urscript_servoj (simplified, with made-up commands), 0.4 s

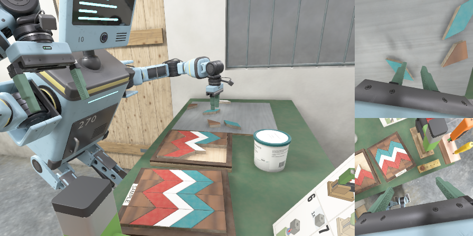R joints 163 66 -77 120 -70 115 -123, 399 -332 331, 33 -8 -94, -1 -100 8, 110. L joints 126 70 -87 95 91 -93 14, 521 449 68, 0 -1 -100, -20 -98 1, 38. Torso joints 268. Base. Camera 826 -625 444, -42 83 -36, 90 42 -7
right: servoj([2.8389, 1.1522, -1.3409, 2.0977, -1.2254, 2.0059, -2.1418])
right: rq_move(0)
left: servoj([2.2060, 1.2157, -1.5220, 1.6546, 1.5868, -1.6315, 0.2368])
left: rq_move(167)
set_torso([0.268])
set_base([0.000, 0.000, 0.0000])

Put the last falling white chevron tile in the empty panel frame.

left: servoj([2.1766, 1.2956, -1.4825, 1.4576, 1.5572, -1.6452, 0.0394])
